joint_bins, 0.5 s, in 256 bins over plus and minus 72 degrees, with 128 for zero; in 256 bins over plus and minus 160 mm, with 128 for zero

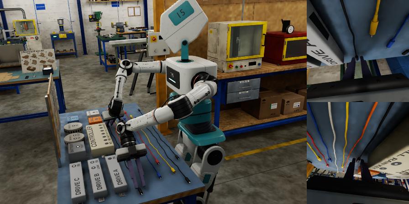R joints 97 9 -126 84 79 -96 -28, 506 -226 25, 15 -69 -71, 98 21 -1, 20. L joints 91 44 -118 90 63 -99 -36, 472 451 26, -5 71 -70, -100 -7 0, 20. Torso joints 384. Base. Camera 659 1348 720, -26 -90 -34, -95 29 -4

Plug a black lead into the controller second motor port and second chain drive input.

125 129 126 126 126 130 128 40 126 129 127 126 126 131 127 40 128 128 128 128
